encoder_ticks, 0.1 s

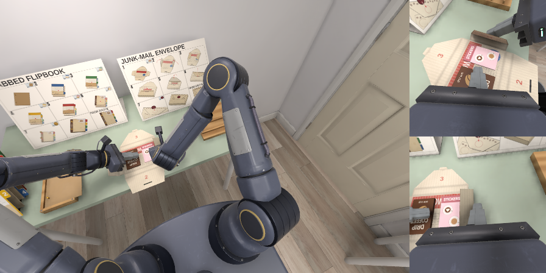R joints -8 61 24 117 51 -61 130, 497 -20 25, 71 -1 -71, 0 -100 2, 0. L joints 20 49 9 103 47 31 48, 496 106 23, 20 -72 -66, -96 -26 0, 0. Torso joints 500. Base. Camera 38 -28 703, 52 -22 -82, -39 -92 0
1961,2740,2317,3380,2631,1359,3525,0,2275,2607,2153,3223,2579,2405,2590,0,500,0,0,2048

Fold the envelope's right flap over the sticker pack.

1945,2738,2319,3372,2654,1355,3504,0,2272,2612,2149,3222,2577,2399,2592,0,500,0,0,2048
